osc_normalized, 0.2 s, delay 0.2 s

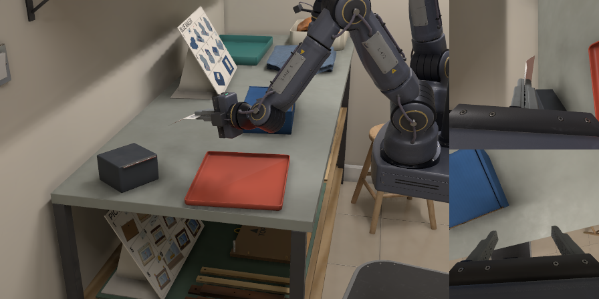R 450 -213 1011, 14 1 -99, 0 -100 -1, 95. L 578 393 989, 95 -25 -20, -19 5 -98, 0. Base. Camera -115 1710 1540, 39 -83 -40, -91 -42 -2

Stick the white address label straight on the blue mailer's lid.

[0.000, -0.002, -0.001, 0.000, 0.000, 0.000, -0.73, -0.056, -0.310, 0.013, 0.004, 0.027, 0.063, 0.99, 0.000, 0.000, 0.000]
